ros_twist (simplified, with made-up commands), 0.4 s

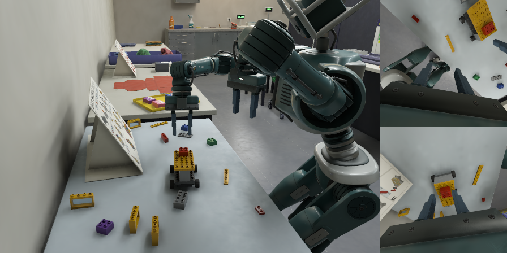R 465 101 144, -6 32 -94, -98 -20 0, 40. L 263 123 234, 0 0 -100, 78 -62 0, 54. Base. Camera 292 1053 533, 14 -92 -36, -99 -15 0

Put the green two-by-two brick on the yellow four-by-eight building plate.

right_twist: {linear: {x: 0.065, y: -0.223, z: -0.027}, angular: {x: -0.23, y: -0.05, z: 0.00}}
right_gripper: {position: 0.040}
left_twist: {linear: {x: 0.072, y: -0.162, z: -0.131}, angular: {x: -0.18, y: 0.14, z: -0.18}}
left_gripper: {position: 0.054}
cmd_vel: {linear: {x: 0.000, y: 0.000}, angular: {z: 0.000}}
